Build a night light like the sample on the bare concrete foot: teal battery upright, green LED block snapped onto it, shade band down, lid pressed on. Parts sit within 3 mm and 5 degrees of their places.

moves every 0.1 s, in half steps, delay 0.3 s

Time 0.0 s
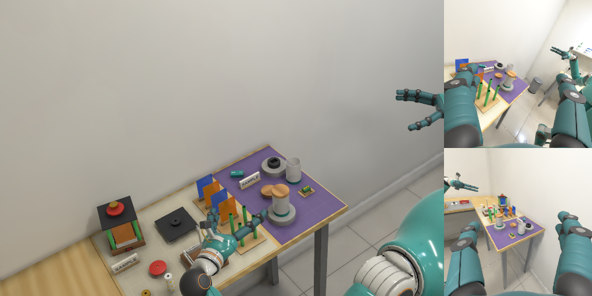C539 R615717545400506504503488599126t500425646i512574647m488574647e720764513 L482724457541507591587467463126t500575645i512426647m488426647e500768364

hold
R502492499 L500492500
R502476499501500502500e491490505 L502476499501500502500e498494517
R502458499e487478506 L503456497e500482526
R502446499501500502500e489464506 L502444499501500502500e501466523
R502446499e494456505 L500446500e498458517
R502450499e495456504 L499452498500500500500e502458512
R500462500e496462498 L499462498e506462508
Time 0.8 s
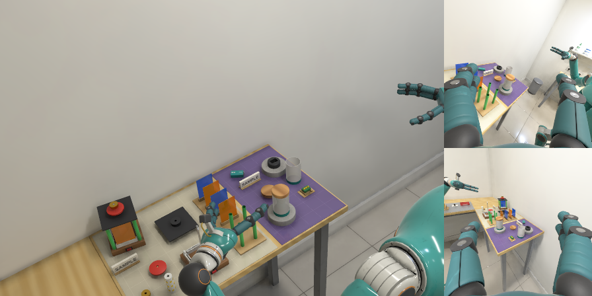C539 R615710544400505504503487599126t500425646i512574647m488574647e719761514 L483717456541506591587468463126t500575645i512426647m488426647e500766367

R497480503499500498500e497472490 L497480503499500498500e512470505
R495500504497500497500e497486490 L498500504496500498500e511484504
hold
L498506501
hold
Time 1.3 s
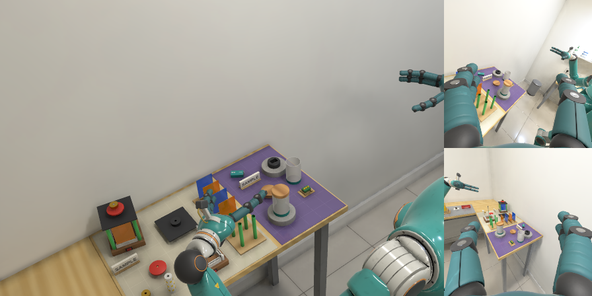C539 R615700544400505504503487599126t500425646i512574647m488574647e718751514 L483707456541506591587468463126t500575645i512426647m488426647e501756370

hold
B501500499
B509503496
B522508491
B536513485
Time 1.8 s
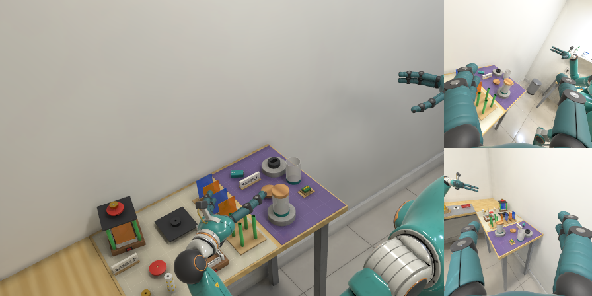C539 R615701544400506504503488599126t500425646i512574647m488574647e717751513 L482708457541507591587467463126t500575645i512426647m488426647e501755370

B547516481
B553518478
B555519477
B552518478
B545515481
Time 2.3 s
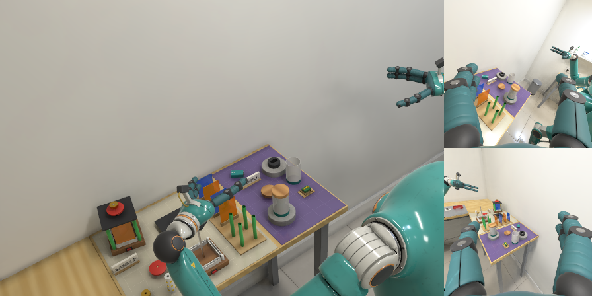C539 R606701554401507509508488599126t500425646i512574647m488574647e709751518 L469708473545507589585467459126t500575645i512426647m488426647e487755383

B534512485
B521507491
hold
hold
R497496497504500498500t500501500i500499500m500499500 L512502511493498499500t500498500i500502500m500502500 B500500500
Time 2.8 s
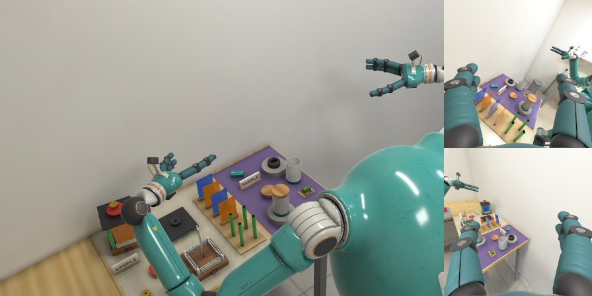C539 R594701570402507516515488598126t500425646i512574647m488574647e693751526 L452708499552507585582467453126t500575645i512426647m488426647e462755409

R483496503510500495500t500510500i500490500m500490500 L512512531484498496500t500490500i500510500m500510500
R471500511514500491500t500512500i500488500m500488500 L511520546479496494500t500488500i500512500m500512500
R471500508517500491500t500511500i500489500m500489500 L517522549474494492500t500489500i500511500m500511500
R473502505521498489500t500508499i500490499m500490499 L524524550470492494500t500492500i500511500m500511500
R469508507524498487500t500506500i500489500m500489500 L523530554466490493500t500494500i500511500m500511500
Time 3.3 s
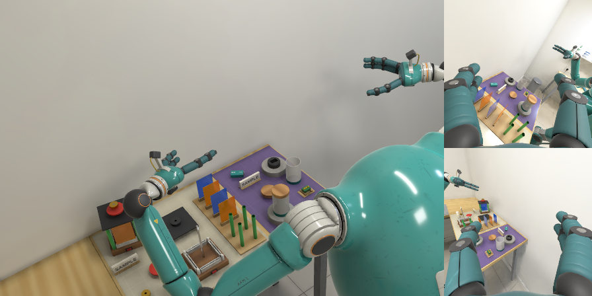C539 R591701571402508516515483597120t500431646i512568647m488568647e692749529 L453710504551513585582462457120t500569646i512432647m488432647e459753411

R462516511525498485500t500506500i500489500m500489500 L522536559464488491500t500494500i500511500m500511500
R462520511528496485500t500506500i500488500m500488500 L522536559464486491500t500494500i500511500m500511500
R465522508529496484500t500507500i500489500m500489500 L524538556463484493500t500493500i500511500m500511500
R466524507529496484500t500508500i500489500m500489500 L524538556462484491500t500493500i500511500m500511500
R468526508529494484500t500508500i500488500m500488500 L523540554463482493500t500492500i500511500m500511500
